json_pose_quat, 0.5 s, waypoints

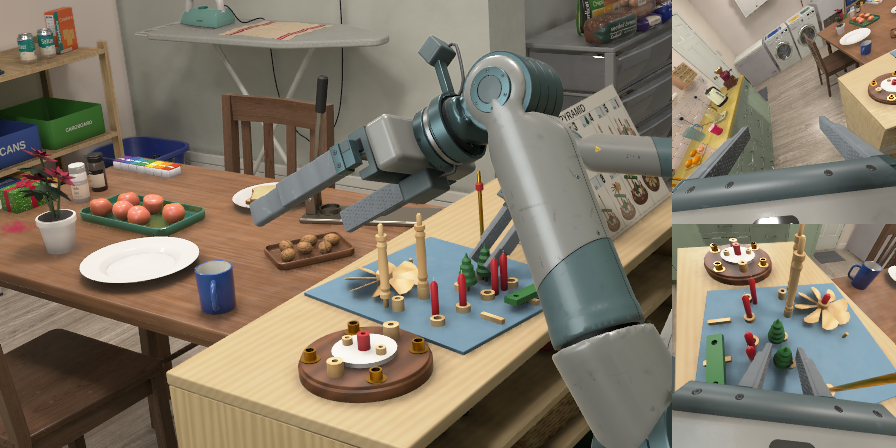R 646 -362 53, 45 55 -71, 78 -63 0, 44. L 460 553 491, 86 1 -52, -21 -91 -36, 128. Base. Camera -105 1473 876, 47 -81 -35, -88 -47 -9
{"right": {"position": [0.646, -0.362, 0.053], "rotation": [0.164, -0.833, -0.399, -0.346], "gripper": 0.044}, "left": {"position": [0.460, 0.553, 0.491], "rotation": [0.110, -0.851, 0.183, -0.479], "gripper": 0.128}, "base": [0.000, 0.000, 0.000]}

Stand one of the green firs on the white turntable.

{"right": {"position": [0.646, -0.362, 0.058], "gripper": 0.000}}
